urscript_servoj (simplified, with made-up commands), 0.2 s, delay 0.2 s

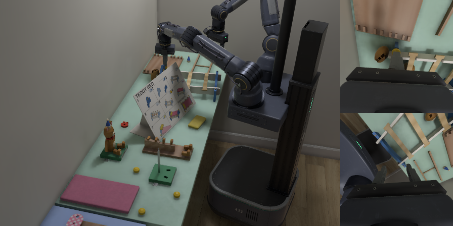R joints -6 22 38 114 -30 67 -13, 324 -45 232, 0 0 -100, 96 -28 0, 56. L joints -13 75 23 42 -42 77 -34, 628 -13 99, 1 0 -100, -93 -36 -1, 0. Torso joints 459. Base. Camera -421 1804 1191, 40 -72 -57, -87 -49 0
right: servoj([-0.1118, 0.3852, 0.6691, 1.9867, -0.5283, 1.1680, -0.2219])
right: rq_move(126)
left: servoj([-0.2281, 1.3026, 0.4054, 0.7266, -0.7373, 1.3518, -0.5903])
left: rq_move(255)
set_torso([0.459])
set_base([0.000, 0.000, 0.0000])

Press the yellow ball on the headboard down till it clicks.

right: servoj([-0.1128, 0.3799, 0.6720, 1.9862, -0.5244, 1.1723, -0.2220])
left: servoj([-0.2342, 1.2460, 0.4053, 0.7430, -0.7118, 1.3885, -0.5690])
set_base([0.000, 0.000, -0.0003])
